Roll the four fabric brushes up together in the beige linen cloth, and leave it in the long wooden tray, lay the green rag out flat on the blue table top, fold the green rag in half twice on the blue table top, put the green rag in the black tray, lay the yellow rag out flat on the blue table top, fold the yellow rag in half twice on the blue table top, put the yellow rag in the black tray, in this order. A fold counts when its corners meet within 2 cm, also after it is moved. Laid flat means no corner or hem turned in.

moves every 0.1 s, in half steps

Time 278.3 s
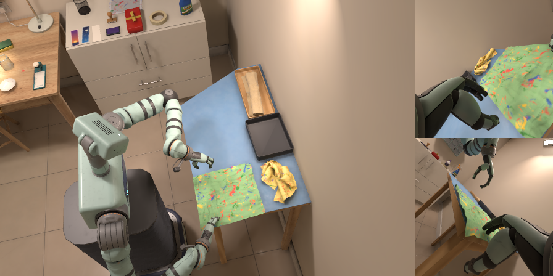C559 R471907379522587544539451578069t512499604i518581605m504580605e394888301 L464880442508600501400508495043t513488604i518433605m503433605e426845514

R492498487
R493498489
R494498494i500498500m499500500
R495498496
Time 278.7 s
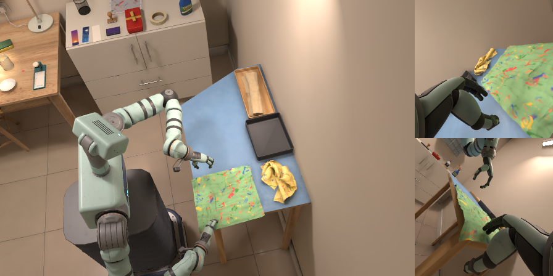C559 R470907376523587544539451578069t512499604i517580605m504580605e392887300 L464880442508600501400508495043t513488604i518433605m503433605e426845514

hold
hold
hold
hold
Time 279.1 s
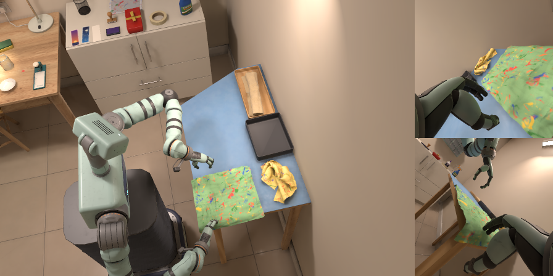C559 R470907376522587544539451578069t512499604i517580605m503580605e392887299 L464880442508600501400508495043t513488604i518433605m503433605e426845514

Ri501498501
Rt500499500i501499501m500501500 Lt500501500i500499500m500499500
Rt500494500i501505501m500506500 L495506496499500496500t500507500i500493500m500493500
R494496498500502500500i500506500 L490518493500502487500t500509500i500491500m500491500
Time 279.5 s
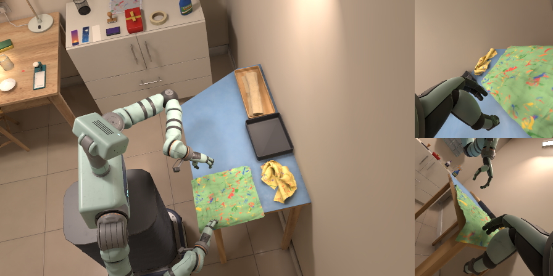C559 R470907376522587544539451578070t512498604i518581606m503581605e392887299 L464880441508600501400508495044t513489604i518432605m503432605e426846514

R492494498503504499500i500505499 L485526489502504482500
R490492499503504497500 L479532485500504479500
R490494497503504497500 L476536482501504477500t500502500
R492496498i500502499 L472536481501504477500
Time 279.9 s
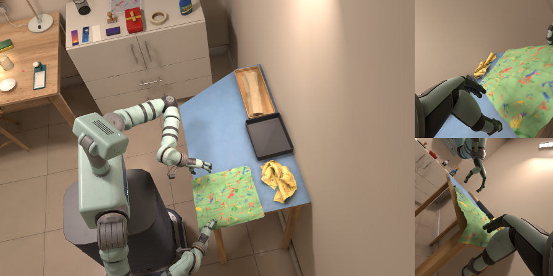C559 R468906375525586545541449575079t512493604i518584606m503586605e388887300 L461888438524597501403524498060t513497604i518424605m503424605e423856512

R494496505502502501500 L468534482498506479500
R494496513500504500500i500503499 L462534480498508479500
R492498520501506498500e489518522 L460532481500508481500
R490500526501508498500e485522529 L461530484500506481500
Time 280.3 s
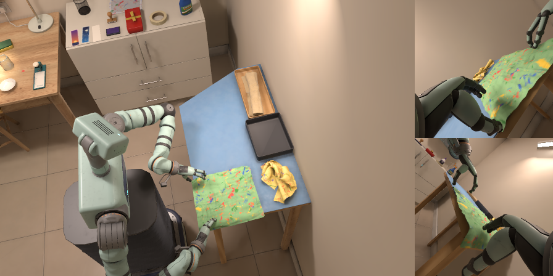C559 R467906378527585545543448574079t512493604i518583606m503586605e386889302 L454896433539592499408539503061t513498604i518424605m503424605e419866509

R489500528500510500500e487522529 L470530489499506483500
R488500526500510500500e487522529 L481532494500504487500
R491498522500506500500e488518526 L490528497499502491500
R493498517500504500500 L496522501498500493500
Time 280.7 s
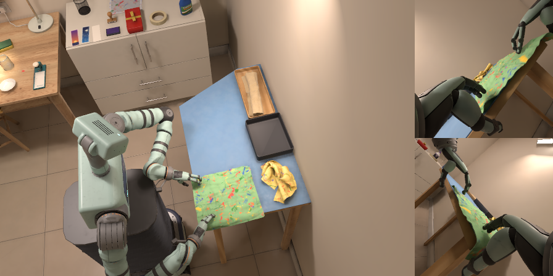C559 R466907383529585543547448571079t512493604i518583606m503586605e383894308 L449903431548588497413548505061t513498604i518424605m503424605e417871508

L497512501499500496500
R497498503500502500500
hold
hold
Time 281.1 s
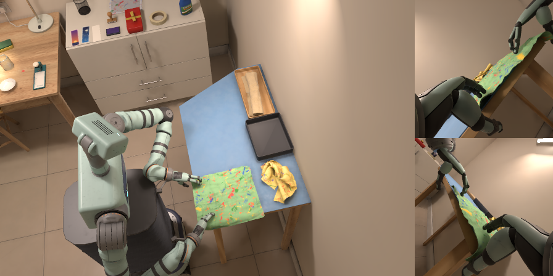C559 R465907384530585543549448570079t512493604i518583606m503586605e382894310 L449905431551586497414551505061t513498604i518424605m503424605e416871508

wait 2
L500498500
hold
L499498502
hold
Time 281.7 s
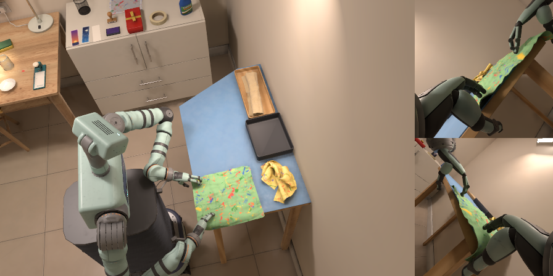C559 R465907384530585543549448570079t512493604i518583606m503586605e382894310 L450905431550586497414551505061t513498604i518424605m503424605e416871508

hold
R495496494t500502500m500498500
R491496489500502500500t500508500i500497499m500492500
R488496486500504500500t500512500i500492499m500488500
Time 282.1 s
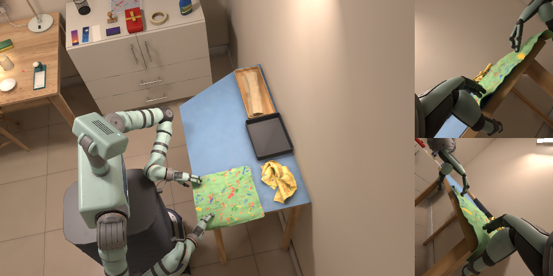C559 R464906383530585542549448570075t512496605i518583606m503584605e381894309 L450905432550586497414550505061t513498604i518424605m503424605e416871508

R486496485500506500500t500511500m500488500
R485496487500506500500t500511500i500491499m500488500
R484496491500506500500t500505500i500495500m500495500
R485496495500508500500t500505500i500494500m500495500
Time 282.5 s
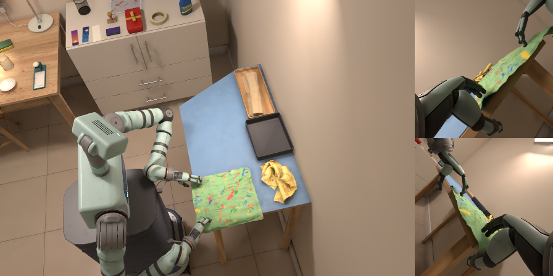C559 R462906380532585541552448567051t512509605i518572605m503572605e376893308 L450905432550586497414551505061t513498604i518424605m503424605e416871508

R485496495500508500500t500501500i500498500m501500500
R485496495500508500500t500506500i500496500m500498500
R486494498500508500500t501511499i500492500m500496500
R486494498500508500500t501514498i500490499m500494499
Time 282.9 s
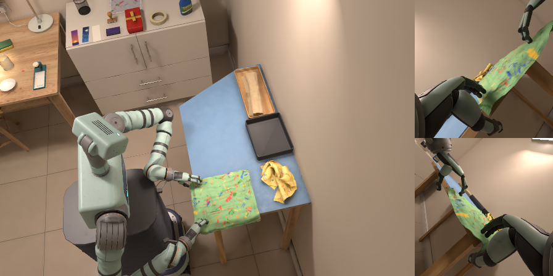C559 R459905379535585539557448564043t513514605i518568605m503570605e369894311 L450905432550586497414550505061t513498604i518424605m503424605e416871508

R486494498498510499500t501512498i500490499m500494499
R490494499498510499500t500506499m500495499
R492494500500508500500t500501500i500496500m500496500
R492496500500506500500t500498501
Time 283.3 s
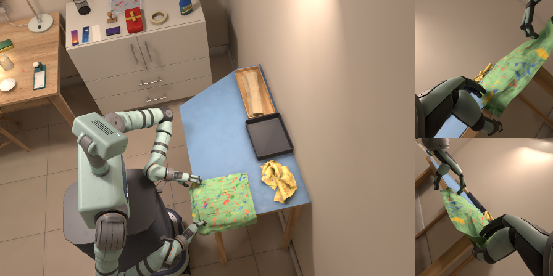C559 R457904379537585536561448560025t513524603i518560604m503564604e364895316 L450905432550586497414551505061t513498604i518424605m503424605e416871508

R494496500500504500500m500498501
R496496501t500498501
hold
Rm500499500
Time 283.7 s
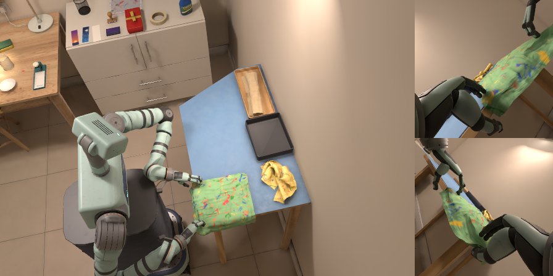C559 R456904378538585536562448559027t513522604i518559605m503562605e362895317 L450905432550586497414550505061t513498604i518424605m503424605e416871508

hold
Rt500499500m500499500
hold
hold
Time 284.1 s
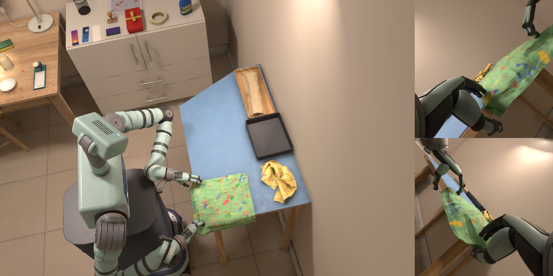C559 R456904378538585536562448559027t513521604i518559605m503561605e363895317 L450905432550586497414550505061t513498604i518424605m503424605e416871508

hold
hold
L495484509t500497500i500502500m500502500
L492468518501500503500t500494500i500505500m500505500
L498458518501498504500e503480518
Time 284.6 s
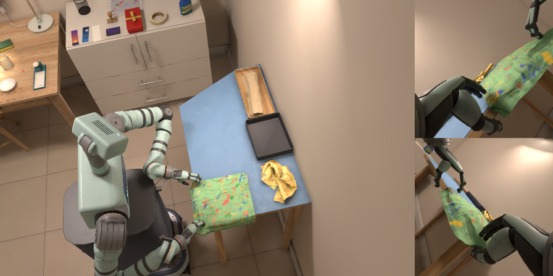C559 R456904378538585536562448559027t513521604i518559605m503561605e363895317 L449902434550587497413550506057t513496604i518426605m503426605e415869510

L511452512501498504500t500494500i500505500m500505500e512476510
L532450504500496506500i500505500m500505500e520470504
L552456502500494506500t500496500i500502500m500501500e526464498
L559470500500494506500t500498500i500502500m500502500e527466494
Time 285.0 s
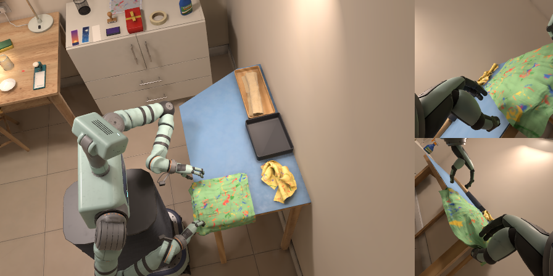C559 R456904378538585536562448559027t513521604i518559605m503561605e363895317 L456892435545589499411545503046t513490604i518431605m503431605e419863511

L558486497500494508500t500496500i500502500e526474489
L557494491500494508500t500491499i500506499m500504499e526478483
L559496485500494506500t500501500i500501500m500501500e529480475
L563496480500494508500t500503500i500499500e529480469
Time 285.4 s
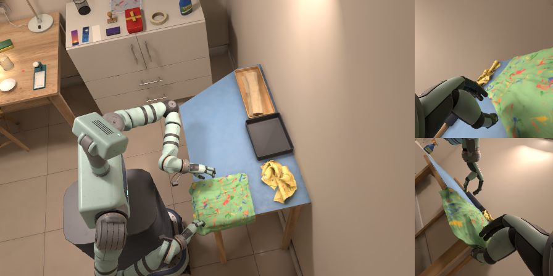C559 R456904379538585535562448559027t513521604i518559605m503561605e363895317 L469891434540592501408540499037t513484604i518435605m503433605e426858508

L563496478500494508500e530482465
L563496478500494506500e528484463
L563496478500494506500e526484462
L563496480498496506500e524484463
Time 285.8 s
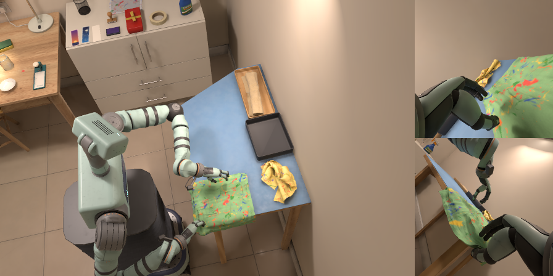C559 R456904378538585536562448559027t513521604i518559605m503561605e362895317 L482891429534594503406534494043t513489604i518433605m503433605e432854500

L560500481498496506500e523486465
L560506483499496504500e520488464
L557512484499498502500
L552516487499500502500
